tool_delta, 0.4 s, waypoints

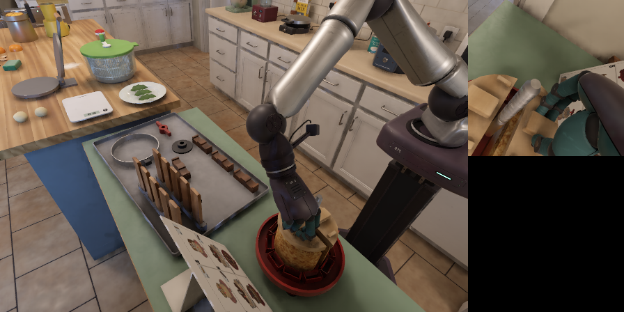R 157 478 326, 8 100 5, 50 1 -86, 20, tips 14 30 124, 23 65 125, 5 65 125, -10 43 56, -22 41 51. Base. Camera 1536, 2 66 75, 100 -4 0

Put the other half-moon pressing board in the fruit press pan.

R500498500500500500485t502524492i498488496m500489495r500500500l500500500
